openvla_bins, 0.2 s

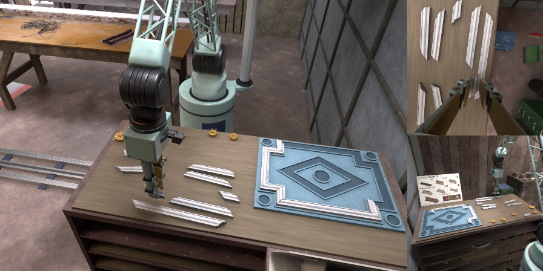R -142 153 887, -3 77 64, -26 61 -75, 24. Base. Camera 786, 1 -77 -64

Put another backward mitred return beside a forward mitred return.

166 128 128 128 128 128 22 128 128 128
